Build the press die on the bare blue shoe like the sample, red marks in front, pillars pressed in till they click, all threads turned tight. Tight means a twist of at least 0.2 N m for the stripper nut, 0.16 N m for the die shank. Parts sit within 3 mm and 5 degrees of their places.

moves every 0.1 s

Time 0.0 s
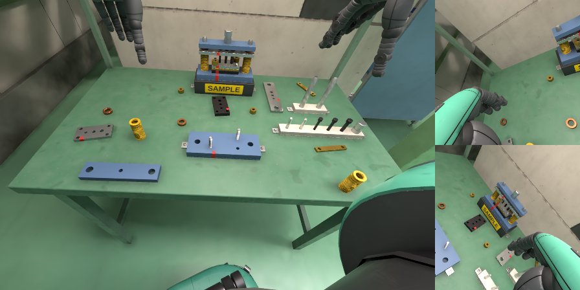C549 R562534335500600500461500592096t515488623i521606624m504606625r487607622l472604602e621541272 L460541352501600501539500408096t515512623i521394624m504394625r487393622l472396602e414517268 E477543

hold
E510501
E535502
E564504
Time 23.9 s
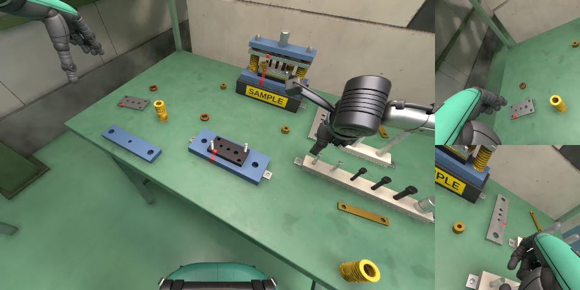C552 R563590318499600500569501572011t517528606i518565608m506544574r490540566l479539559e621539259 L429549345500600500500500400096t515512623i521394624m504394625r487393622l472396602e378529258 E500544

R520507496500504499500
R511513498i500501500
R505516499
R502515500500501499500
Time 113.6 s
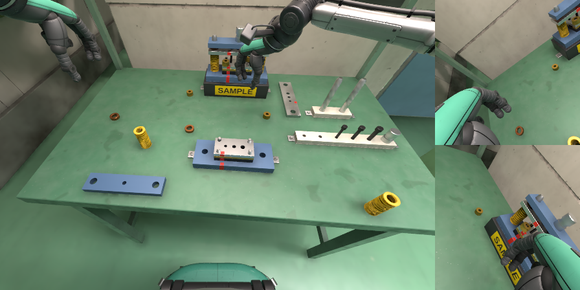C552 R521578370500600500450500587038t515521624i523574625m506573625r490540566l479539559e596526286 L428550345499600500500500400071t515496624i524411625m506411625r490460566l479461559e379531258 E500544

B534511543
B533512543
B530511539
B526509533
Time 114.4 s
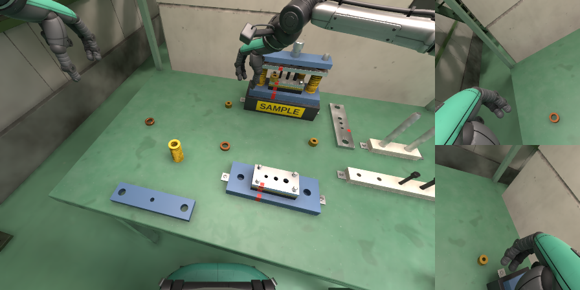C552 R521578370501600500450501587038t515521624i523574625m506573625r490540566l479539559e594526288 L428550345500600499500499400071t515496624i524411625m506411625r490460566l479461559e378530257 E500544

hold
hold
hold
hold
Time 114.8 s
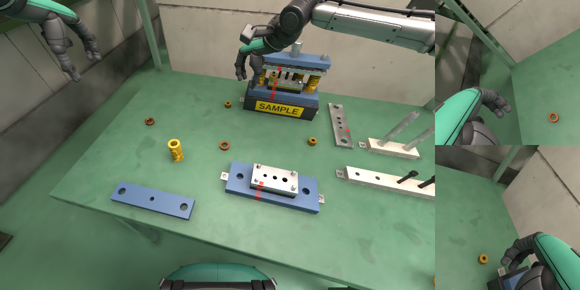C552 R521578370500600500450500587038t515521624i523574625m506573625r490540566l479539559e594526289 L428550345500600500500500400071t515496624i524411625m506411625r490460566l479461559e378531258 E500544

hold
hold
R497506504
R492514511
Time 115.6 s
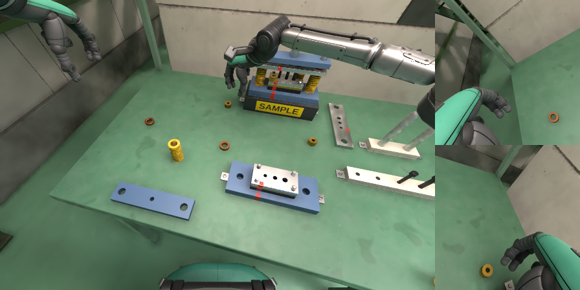C552 R513594381500600499449501586038t515521624i523574625m506573625r490540566l479539559e582534296 L428550345499600500500500400071t515496624i524411625m506411625r490460566l479461559e378531258 E500544

R486536519
R492530511e479513505
R497519505
R499509502
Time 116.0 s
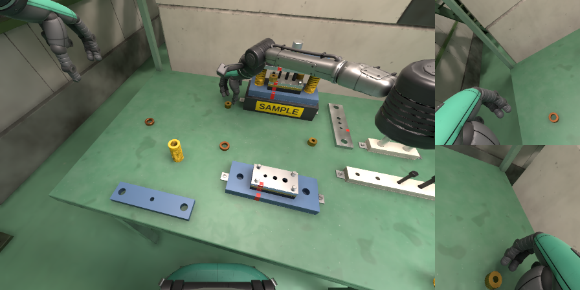C552 R509605386500600499449500586038t515521624i523574625m506573625r490540566l479539559e572540298 L428550345500600500500500400071t515496624i524411625m506411625r490460566l479461559e378531258 E500544

hold
hold
hold
R499502501
R497506502
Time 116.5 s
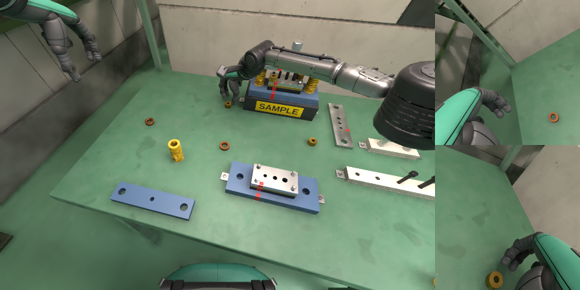C552 R509605386500600500450500586038t515521624i523574625m506573625r490540566l479539559e571541298 L428550345500600500500500400071t515496624i524411625m506411625r490460566l479461559e378531258 E500544

R497514501
R499518500
R501514500
hold
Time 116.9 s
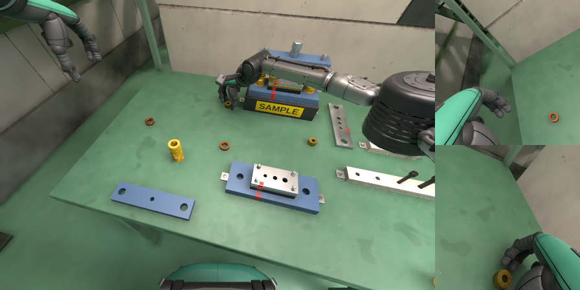C552 R509612387500600500449500586038t515521624i523574625m506573625r490540566l479539559e569545298 L428550345500600500500500400071t515496624i524411625m506411625r490460566l479461559e378531258 E500544

hold
hold
Rt500504500i500495500m500495500
hold
Rt500504500i500495500m500495500
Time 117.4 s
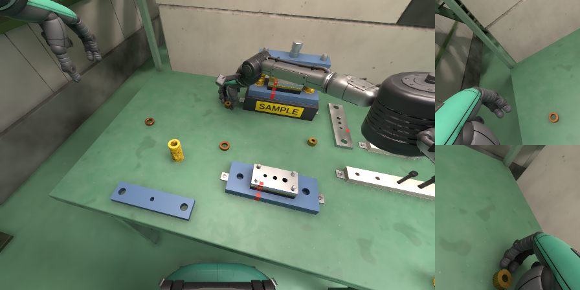C552 R509612387500600500449500586034t515522624i523571625m506571625r490540566l479539559e569545298 L428550345500600500500500400071t515496624i524411625m506411625r490460566l479461559e378531258 E500544

Rt500503500i500495500m500495500
Rt500503500i500495500m500495500
Rt500503500i500495500m500495500
Rt500503500i500495500m500495500
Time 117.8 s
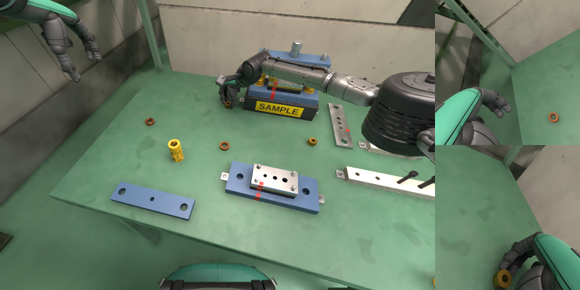C552 R509612387500600500449500586022t515527624i523564625m506564625r490540566l479539559e569545298 L428550345500600500500500400071t515496624i524411625m506411625r490460566l479461559e378531258 E500544

Rt500504500i500495500m500495500
Rt500499500i500500499m500498500
Rt500506499i500497499m500498499r500500499
Rt501513496i499494498m500496497r500500497l500500498
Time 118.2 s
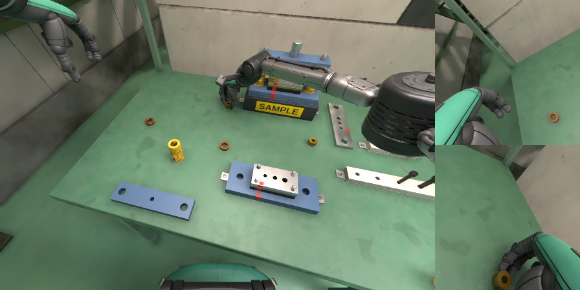C552 R509612387500600500449500586021t515526624i524563625m506561626r490540566l479539559e569545298 L428550345500600500500500400071t515496624i524411625m506411625r490460566l479461559e378531258 E500544

Rt501516496i499493498m500495497
R500496500m500494497r500500497l501500497
R500489500i499492498m500493498r500500497
R500482497501494500500t502514496r500500497l501501497
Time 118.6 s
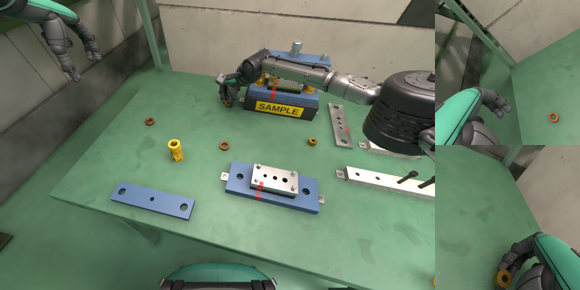C552 R509610387500600500449500586018t515529624i524562625m506561625r490540562l479539556e569544298 L428550345500600500500500400071t515496624i524411625m506411625r490460566l479461559e378531258 E500544

R500479493501483500500t502515496r500500497
R501481486500473500500
R501486479499468500500t502516495i498491497m500492496r500501497l500500498
R502490474499465500500l500500498
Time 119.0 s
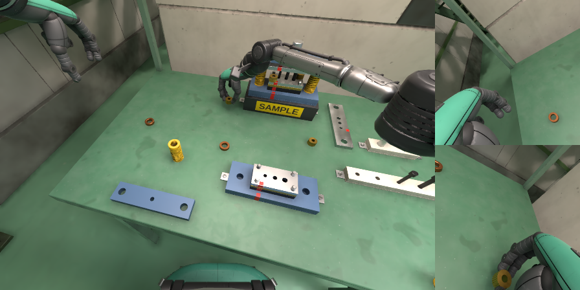C552 R509602381500600501423500564018t515529624i524562626m506561625r491540559l479540554e574544297 L428550345500600500500500400071t515496624i524411625m506411625r490460566l479461559e378531258 E500544

R502493471499464500500e508504497
R501494470499465500500r499501498l500501499e505502499
R500494471499465500500e499501500
R498494471499464500500
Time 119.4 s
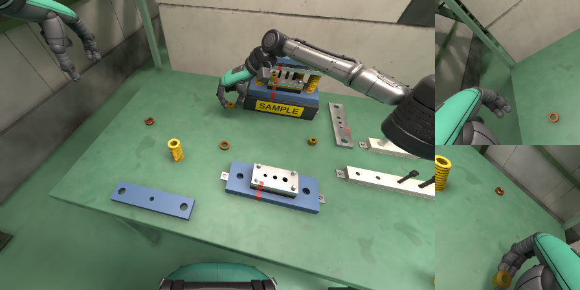C552 R509600370501600501403500524018t516529624i524562625m507561625r490541557l479540552e577545296 L428550345500600500500500400071t515496624i524411625m506411625r490460566l479461559e378530258 E500544

R496494472499464500500r500502499l500501499
R494495472499465500500
R491494473499465500500
R490494474499465499500
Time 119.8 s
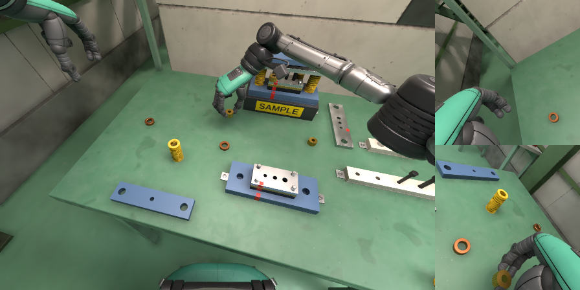C552 R507597358500600501406500466018t516529624i524562625m507561625r490543556l478542551e572545298 L428550345500600500500500400071t515496624i524411625m506411625r490460566l479461559e378531258 E500544

R489494474499465499500
R487494474499464499500e473492505
R486494475499464499500
R485493476499465499500
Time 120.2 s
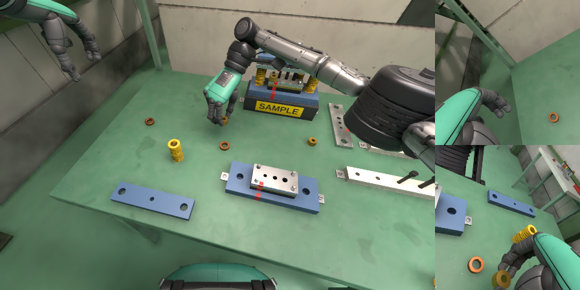C552 R502594347500600501436501423018t516528624i524562625m507560625r490543556l478542551e561543300 L428550345500600500500500400071t515496624i524411625m506411625r490460566l479461559e378531258 E500544

R484494476499465499500
R483494477500465499500
R483494477500465500500
R483494478500466500500e475489500
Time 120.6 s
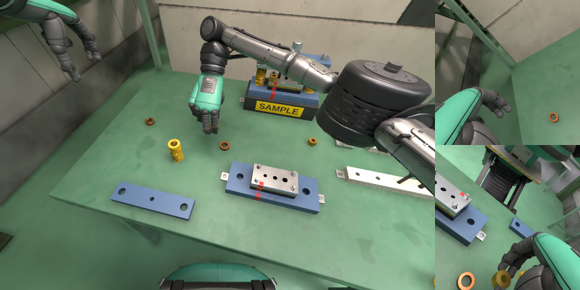C552 R495592337500600501483501401018t516528624i524562625m507560625r490543556l478542551e550541300 L428550345500600500500500400071t515496624i524411625m506411625r490460566l479461559e378531258 E500544

R483494479500468499500e477485499
R486494483500474499500e480489498
R490496488499482500500e486495498
R494498493499490500500
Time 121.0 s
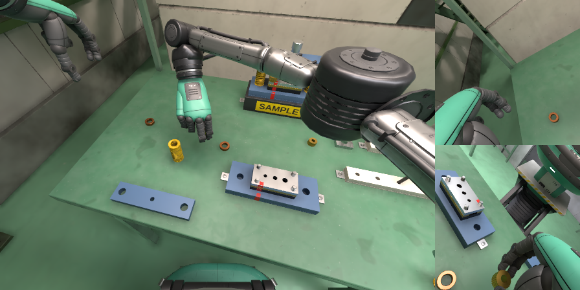C552 R489590330500600501522501402018t516528624i524562625m507560625r490543556l478542551e542537299 L428550345500600500500500400071t515496624i524411625m506411625r490460566l479461559e378531258 E500544

Rt501517495m499493498
R500499499500499500500
hold
hold
